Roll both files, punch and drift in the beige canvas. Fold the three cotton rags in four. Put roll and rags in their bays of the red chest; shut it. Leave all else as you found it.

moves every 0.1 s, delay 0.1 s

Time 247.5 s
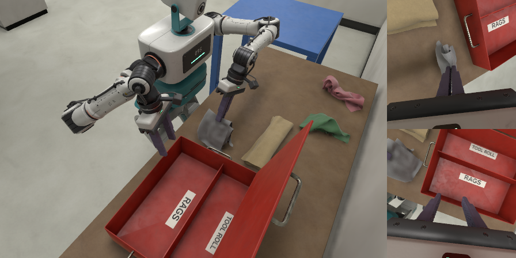C550 R479679382520598493466500406059e407659395 L526699431473592473434462435004e579645512

L517511517496500505500
L516512516495500505500
L515513515495500505500
L514513515495500506500
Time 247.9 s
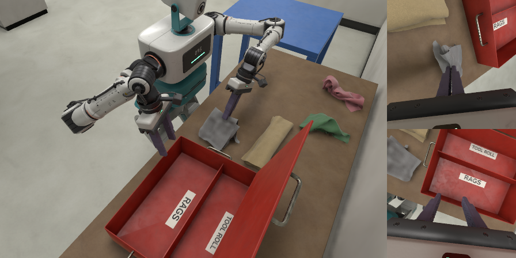C550 R479679382520598493466500406059e407659395 L533704438466588466438452438004e589653525

L514514514495501506500
L514515513495501505500
L513515513495500505500e508516530
L511514512496500505500e506514528
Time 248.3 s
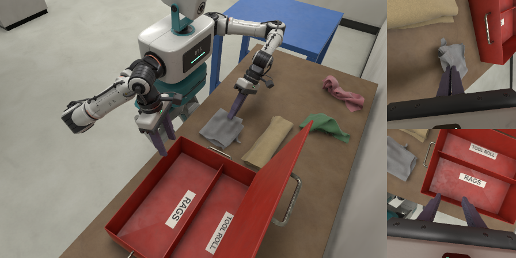C550 R479679382520598493466500406059e407659395 L540710444459582460442442443004e594663539

L511514511496500504500e504517525
L510515510496500504500
L510515510497500504500
L509514509497500504500
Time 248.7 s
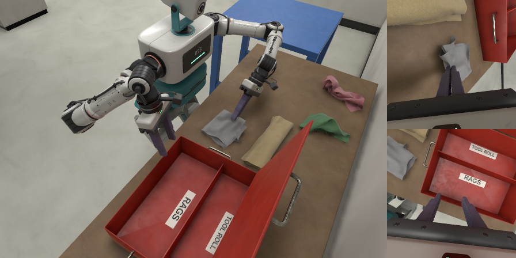C550 R479679382520598493466500406059e407659395 L544716448454577455446436446004e596670550

L508513508496500504500
L506511507496500504500
L505508505496500503500
L504504502498500502500
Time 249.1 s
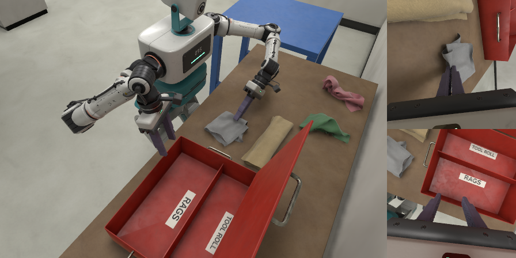C550 R479679382520598493466500406059e407659395 L548722452449570450450429450004e596677559

hold
L500500500
hold
hold
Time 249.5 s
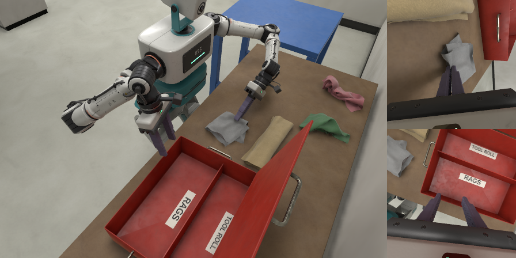C550 R479679382520598493466500406059e407659395 L548723452448569450451428451004e596679560

hold
hold
L500500500499500500500
hold
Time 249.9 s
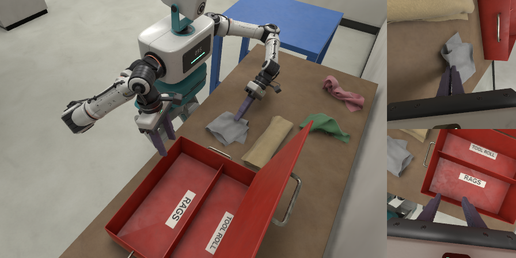C550 R479679382520598493466500406059e407659395 L548723452448569450451428451004e596679560

L501500500
L504500502499501501500
L507500503499501502500
L509500504499501502500
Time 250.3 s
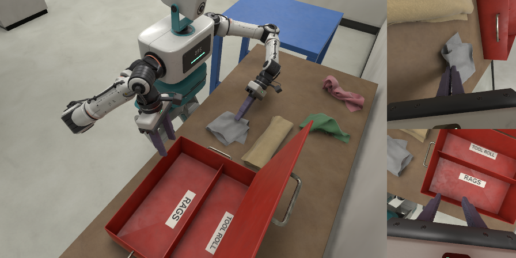C550 R479679382520598493466500406059e407659395 L549723453447568449451427453004e596679561

L509500505498502502500
L510499505498502502500
L509499505499502502500
L508500504499502501500
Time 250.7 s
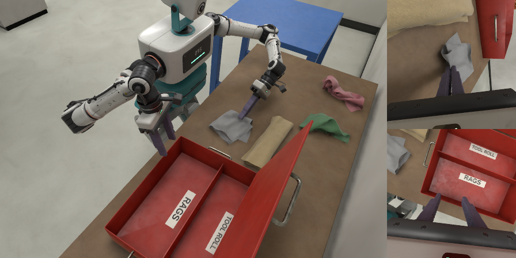C550 R479679382520598493466500406059e407659395 L554723455444565449452424456004e595681564

L506500502498501501500
hold
hold
L500500500
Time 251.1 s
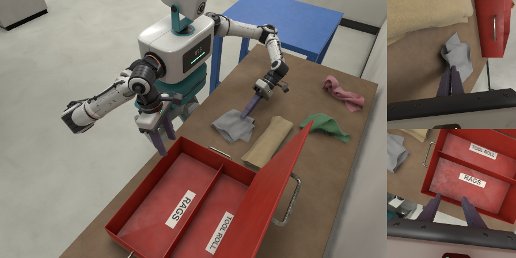C550 R479679382520598493466500406059e407659395 L556723456443564448453423458004e595682566

R500500500500500500492
R507501505500502501500
R518502511501504502484
R526502516501505503500e513475496
R530502519501505502492e520478493
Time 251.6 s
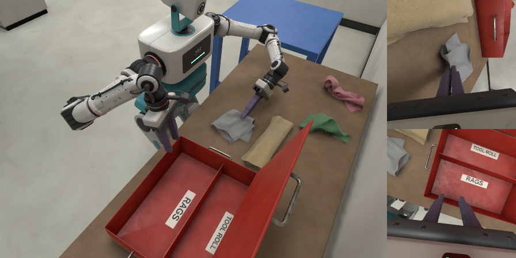C550 R484679385517598493462500408043e408654395 L556723456443564448453423457004e595682566

R533503521501505502500e523475494
R535504522502505502492e525469497
R536504523502505502500
R537503522501505501492
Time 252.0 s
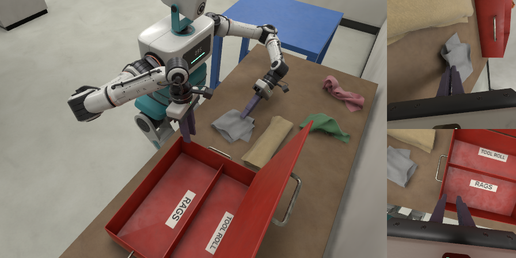C550 R497680393513599493456499410027e419642393 L556723456443564449453423457004e595682566

R537504521501505501500
R536505521502505501497
R535507520502506501500
R535510518501506501497e537480506
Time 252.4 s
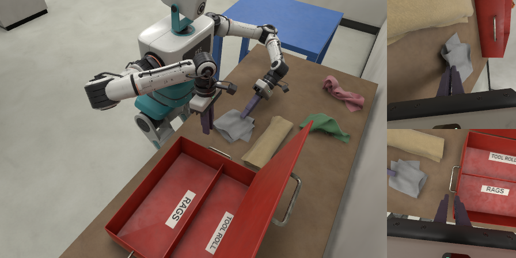C550 R515683404508600494448499415016e434630393 L556723456443564449453423457004e595682566

R537514519501506501500e539483507
R540518519502507501496e543489507
R541522519502507501500e545494507
R540526518501506501500e545498508
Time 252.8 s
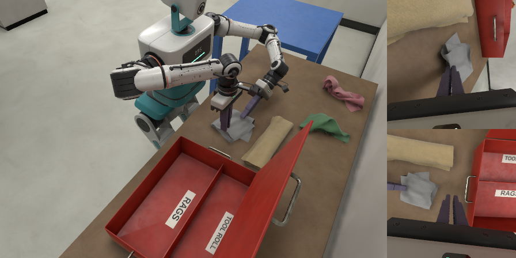C550 R532690412504600496439499420009e453622396 L556723456443564449453423457004e595682566

R539528518501506500500e544502509
R537529517502507500500e542506510
R534529514502507500500
R530528512501506501491
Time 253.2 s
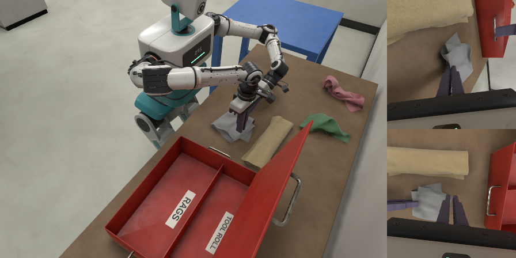C550 R548703421502600498432500427009e474623400 L556723456443564449453423457004e595682566

R523527510501506501500
R517525507501506500500
R512524504501504500500
R508524503e512509503
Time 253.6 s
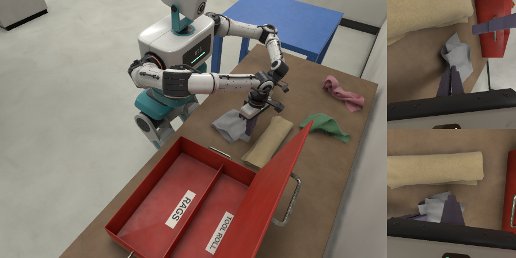C550 R558714425500600500426499433000e487629403 L556723456443564449453423457004e595682566

R505524503
R504523502
R503519501
R502513501
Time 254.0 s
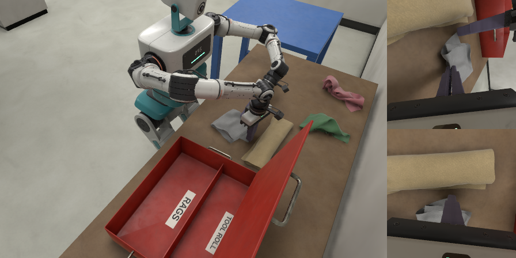C550 R560725426499600500425499433000e492633404 L556723456443564448453423457004e595682566

R501507501
hold
R500502500500501500500
hold
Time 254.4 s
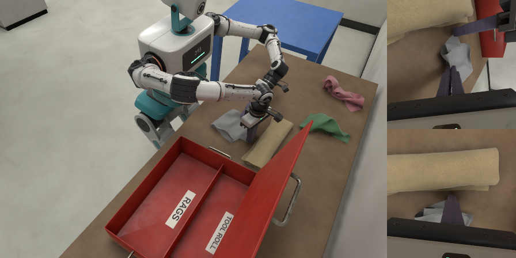C550 R560727426500600500425500434000e493635404 L556723456443564448453423457004e595682566

hold
L504500501
L508500501
L510500501
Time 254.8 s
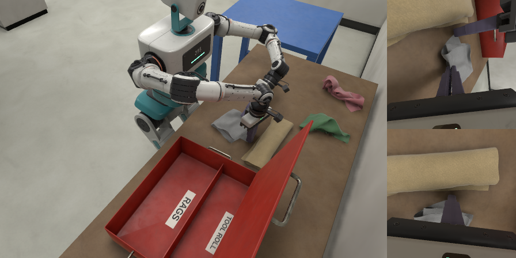C550 R560727426500600500425500434000e493635404 L557723456443564448453423457004e595682566

L511500501e501496500
L512500502
L513500502
L512500502
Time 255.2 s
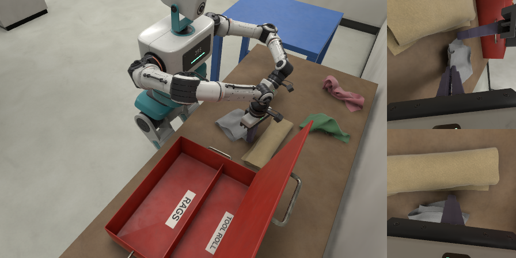C550 R560727426500600500425500434000e493635404 L561723457443564448453423457004e595681567

L511500502
L510500501
L507500501
L504500500
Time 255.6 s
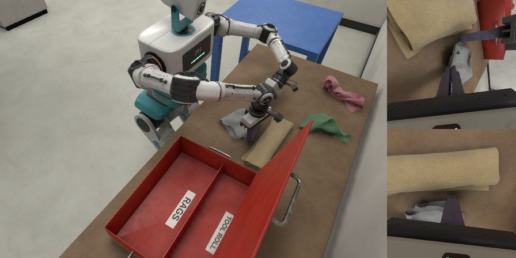C550 R560727426500600500425500434000e493635404 L566723458442564448453423458004e595682567

hold
hold
hold
R498502500 L500501501501497500500
R496502500 L499501501500493500500
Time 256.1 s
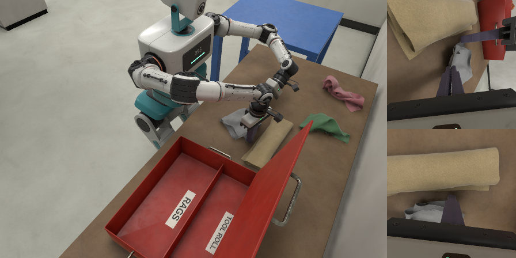C550 R560727426500600500425500434000e493635404 L567723458442564448453423458004e595682567

R494502500 L499500501500491500500
R494502500 L498500501500491500500
R494501500 L498500501500491500500
R493501500 L498500502500491500500
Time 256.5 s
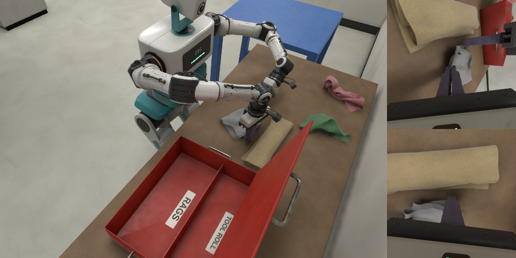C550 R559727427500600500425500434000e492635404 L566723458449564442458423452004e594681572

R493501500 L498500502500492500500
R494501500 L499500501500492500500
R495501500 L500500501500491500500e499492508
R496501500 L499500501500492500500
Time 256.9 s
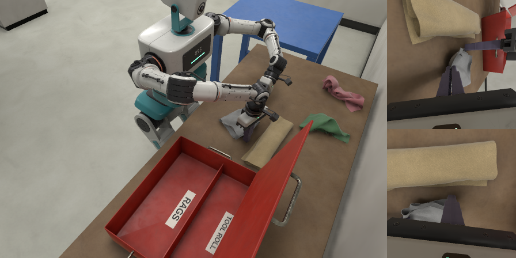C550 R557727427500600500425500434000e490634403 L565723458457564436465423447004e593680577

L500500501500495500500
hold
hold
L500500500
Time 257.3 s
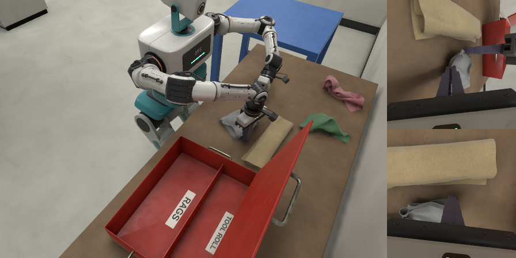C550 R556727427500600500425500434000e490634402 L565723459462564433469423444004e593678579

L500499500500500500506
R500500499
R500498500e500496502 L501499500500500500514
R500493500e499494502 L500498500
R500488501e498494502 L500497501500500500516
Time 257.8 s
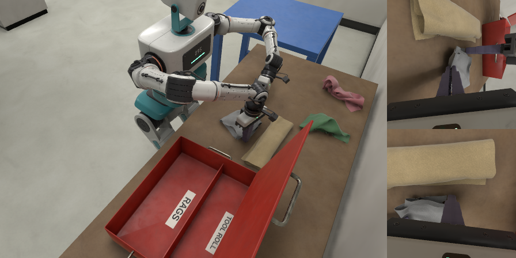C550 R556727427500600500425500434000e490633403 L565723459462564433469423444004e593678579

R500484500e496492502 L502495505
R500481500 L505492509
R500480500 L508490513
R500479500500499500510 L510488516501500499508
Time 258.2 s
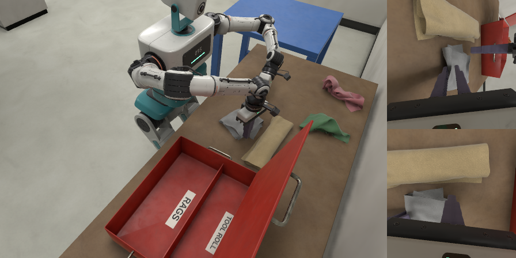C550 R556720427500600500425500434000e488630403 L566720461462564433469423444020e593677581

R499478501499496499509 L513486514503499495500
R497477503498493498516 L514485511506499491505
R493476505498492497500 L516484509507499490500
R490474506498491497514e484485501 L518482507507498489506
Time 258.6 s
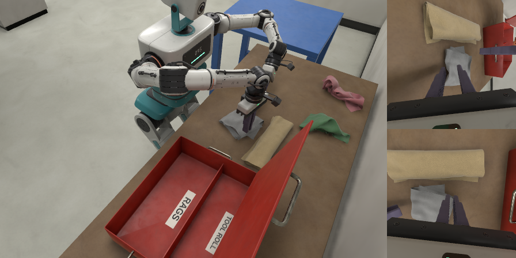C550 R555709428502600498430500429008e485626404 L572713467469571436463430440033e592672585

R488473507498491498500e483484502 L520480506507498489500
R487473509498492498508 L521480504508499489506
R487476509498492497500 L522482503508499489500
R487478508497491497508 L522484503507499489505
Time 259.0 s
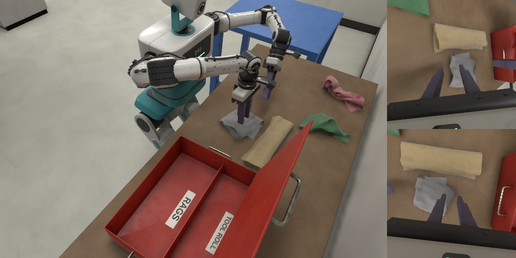C550 R549697431507600495440501420032e477620404 L582705470483582444453444432045e593665582

R489481508497491498500 L523487503507498489500
R492485508498492498506 L523491502507498489504
R494490506499492498500 L524494501507497488500
R496493506500491499506 L525496500506496488504e501486489
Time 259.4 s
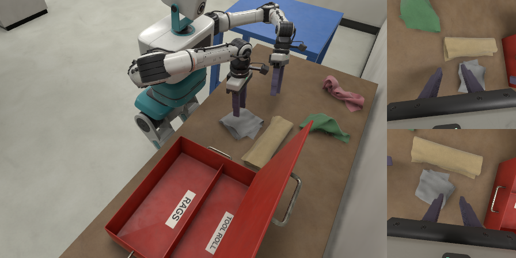C550 R545689435513599493451500413046e471616404 L592700471499588453447460425054e595659576

R498494508500491499500 L527498499505496489500
R501495509500491499506 L530498497505496489504
R502495509499491498500 L530498497505496488500
R502496510499491498506e500496503 L529498496505496488504
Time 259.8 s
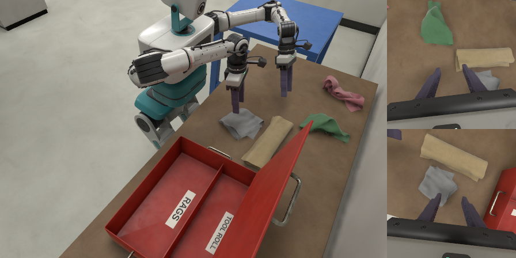C550 R544687438515599494462500407058e469616404 L603699470515591460446474420062e595654570

R502496510500491498500 L528498496505496489500
R502497509500491499506 L526498497505496489504
R502497507500491499500 L522498498505496488500
R502498506499492498500 L518498498505496489500
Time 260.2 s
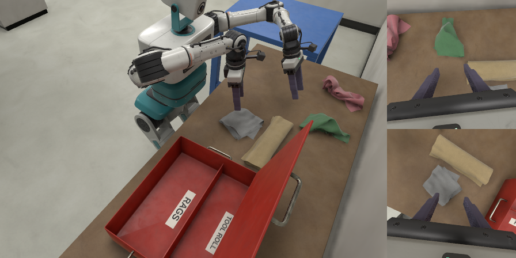C550 R545685442519598496477500403070e470616404 L616698469535589470448492415070e596651563

R501499503499495499500 L510498499503497493500
hold
R501500500501500500500
R500500500
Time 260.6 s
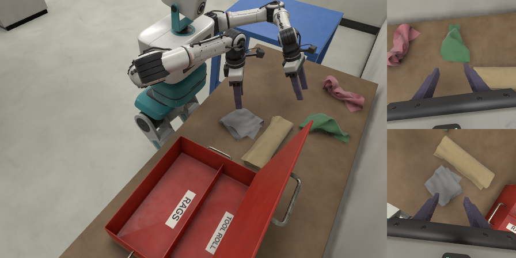C550 R546685443520598496484499401070e470616404 L620697468543587475451499413070e595650559

hold
R500501501500499500500 L500500500500499501500
R501508501499492502500 L501501501498493503500
R502516501499485504497 L502502501496487506500
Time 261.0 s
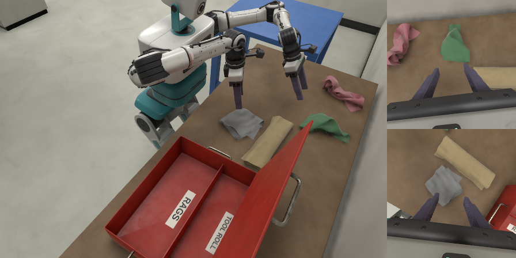C550 R546685444520598497486500401070e470616404 L620697468543587475453498412070e595650559

R504521502499483504500 L502502500495485507500
R504524502499482504500e514510499 L502501501495485507500
R503526503499482504500 L502501502495485507500
R504527502498482504496 L503501501494484507500e500500499
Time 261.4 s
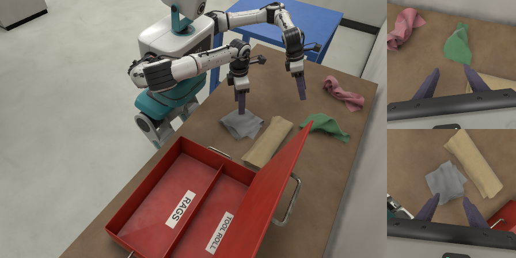C550 R547695444514599500513498401067e475621402 L621698469539589478475487404070e596650558

R504528502498482504500 L503502501494484507500
R504528502499483504500 L503501501495485507500
R503527502499483504500 L503501501495485507500
R502525501499482504497 L503501501495484507497
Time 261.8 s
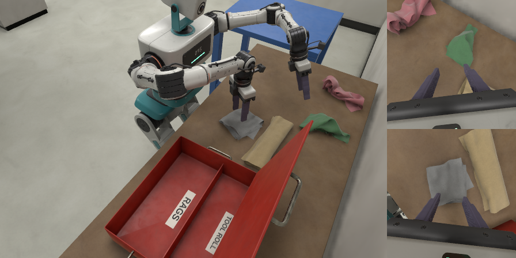C550 R549708445507600501539498408063e483628402 L622698469534592479500478403070e596651557

R502523500499482504500 L503501501495484507500
R501521500499484504500 L504501501495485507500
R500519500499490503500e509507503 L504502501495485507500
R500518500 L504502501495485506500e500500501
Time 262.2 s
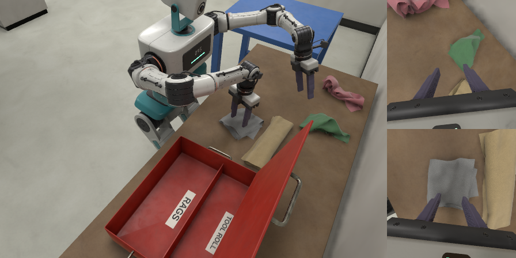C550 R550717445501600500560500420060e489635402 L623698470530593480523472407067e596652556

R500517500 L503501500495485506500
R499516500 L503501500495484507500
R500512500 L504502500495484507500
R500508500 L504501500495485507500
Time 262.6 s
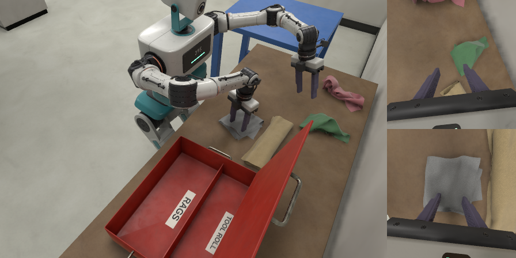C550 R549725445500600500562500422060e492637402 L625699470524595479551469420067e596653556

R498504499 L504501500496484506500
R495501498 L504503500498482505500
R490501495 L505504500499482505500
R486501493 L505504500499482505497
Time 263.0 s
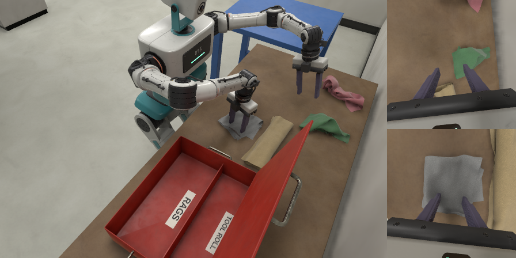C550 R548726445500600500562500422060e491638401 L627700470521596480572471438067e596654555

R482501491 L505504499499482505500
R479501490 L505505499499482505500e499499492
R477501488 L505505499498482505500e499497494
R475501488 L506505499498483505500
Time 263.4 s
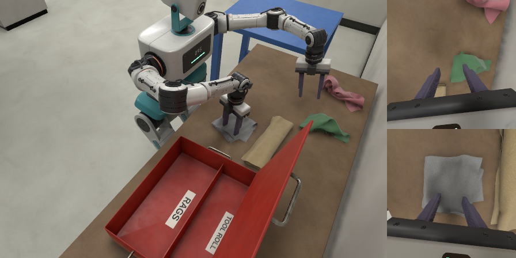C550 R540726441500600500562500421060e484638397 L629702470518597484589477461064e596654551

R473500487e474497489 L506506499499483505500
R473501487e473498490 L505507499499482505500
R474501487e473501490 L505506499499482505500
R475501487e473502491 L505507498499482505500
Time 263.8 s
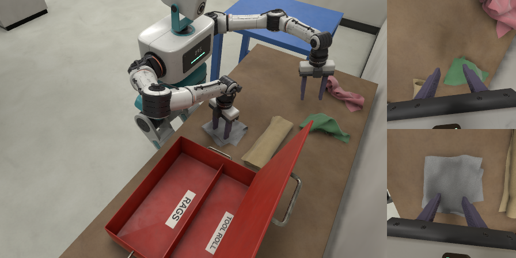C550 R528726435501600500562500422060e472637392 L632705469515598486598484487064e595654548

R476501488 L504507497499482505500
R478500489 L504507498499482505500
R481501491 L504507497498482505500
R485501492 L504508497499483505497
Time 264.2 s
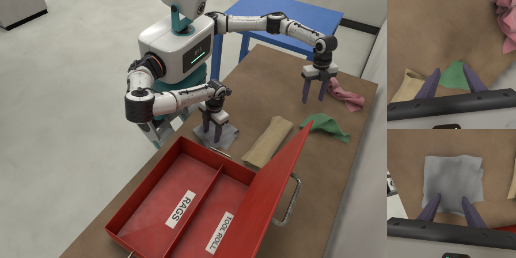C550 R518726430500600500562500422060e460639388 L634708468510599488598492515064e595655543

R489501494 L504509497500486504500
R493500496 L503510497501489503500
R496495498 L504511498502490502500
R499489500 L504512498502491502500
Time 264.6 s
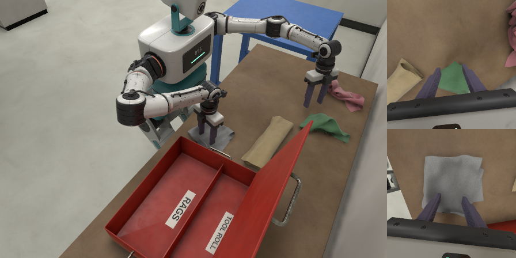C550 R514726428500600500562500421060e454640387 L635712467506599490593498535061e594657539

R501481500 L502511498502491502500
R501475500 L502509498502491502500
R500474500e494488504 L501505499501495501500
R501476500
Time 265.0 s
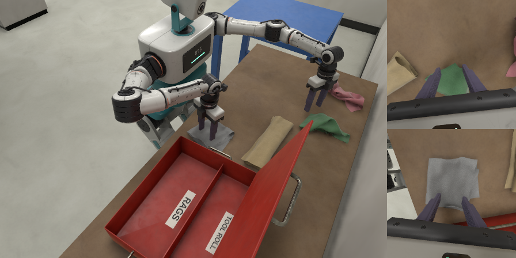C550 R514718428500600500562500421060e452638388 L636716466504600494588499547061e592659533

R504479503501501498500 L500500500500500500500
R508483506502502496503
R513484510503503496500
R518484514503503496505
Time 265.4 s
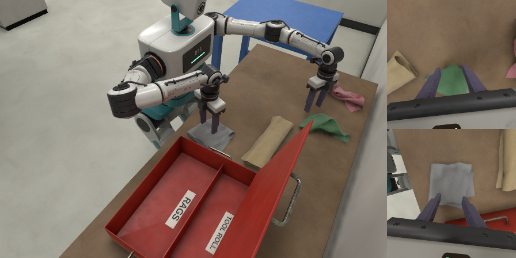C550 R516708430504600502560499420060e450634389 L636717466504600494588499548061e592659532

R522485517503503496500
R524486519504503496500e516489507
R526486520504503495500e517488508
R526487520503503495503e518490508
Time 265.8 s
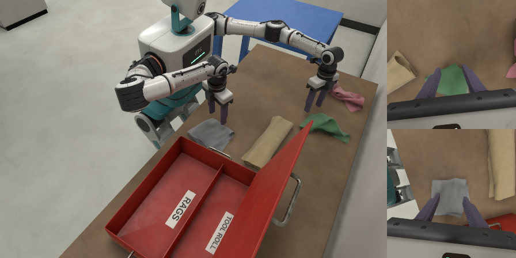C550 R526701438510599507556500417065e456630392 L636717466504600494588499548061e592659532

R525488519503503495500e517492507
R523489517503503495500e515494507
R519491514503503496500e510496505
R515493512503503496500e506498503
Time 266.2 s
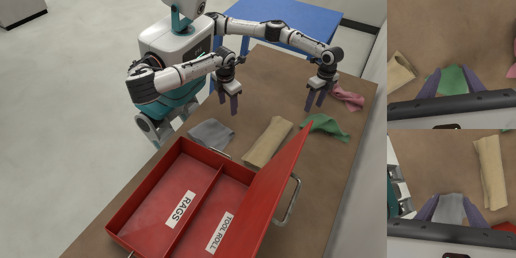C550 R537696446517598510552499415068e464626395 L636717466504600494588499548061e592659532

R509496506502502497500e502499501 L500499500
R503499502501500498503
R500500500
R499500500500500500500
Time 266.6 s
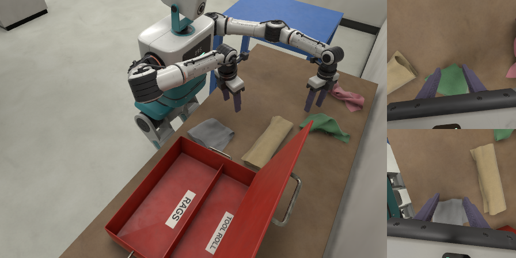C550 R540695448521597512551500414068e465625396 L636717466504600494588499548061e592659532

hold
hold
R500500499
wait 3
L500505500
